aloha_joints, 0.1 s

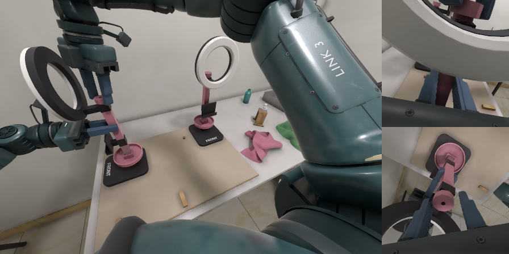R joints 129 0 -112 62 -40 85 102, 480 60 313, -1 18 -98, -74 -66 -11, 42. L joints 60 49 -60 96 147 -51 105, 483 63 217, 1 -99 -11, -100 -1 0, 21. Torso joints 289. Base. Head -24 40. Camera 107 -34 467, 70 -31 -64, -40 -92 0
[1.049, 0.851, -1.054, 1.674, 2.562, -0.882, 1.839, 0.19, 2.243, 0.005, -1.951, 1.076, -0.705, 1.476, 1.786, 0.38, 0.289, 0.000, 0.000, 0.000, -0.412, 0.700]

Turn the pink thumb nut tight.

[1.051, 0.852, -1.054, 1.675, 2.563, -0.882, 1.842, 0.00, 2.209, 0.019, -1.887, 1.075, -0.767, 1.502, 1.301, 0.38, 0.288, 0.000, 0.000, 0.000, -0.411, 0.699]
